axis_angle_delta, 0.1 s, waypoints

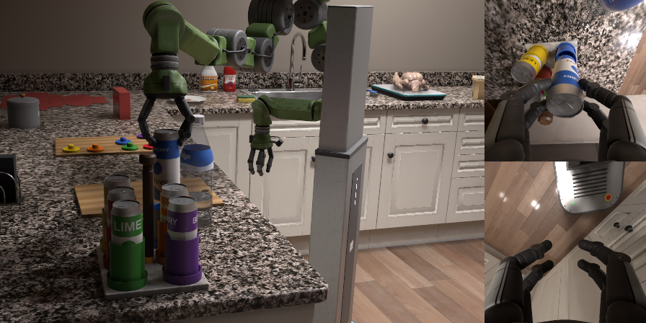R 246 -199 809, 0 0 -100, 12 99 0, 40, tips 18 -28 147, 18 28 146, -18 28 146, -18 -28 146. L 72 844 1164, -13 18 -97, -83 -56 0, 38, tips 19 27 146, 18 -27 146, -18 -28 146, -18 28 146. Base. Camera -575 1971 1471, 37 -89 -26, -92 -39 3

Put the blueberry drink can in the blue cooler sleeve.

right position: 0.0 -0.1 0.0; rotation: 0.91 0.41 -0.01 0.1; gripper: 4.0; thumb: 0.0 0.0 0.0; index: 0.0 0.0 0.0; middle: 0.0 0.0 0.0; ring: 0.0 0.0 0.0
left position: 0.0 0.0 -7.0; rotation: 0.60 0.03 -0.80 0.1; gripper: 2.3; thumb: 0.0 -1.8 -0.6; index: 0.1 2.3 -0.8; middle: 0.1 2.8 -1.0; ring: 0.1 -2.5 -0.9
base: 0.0 0.0 0.0
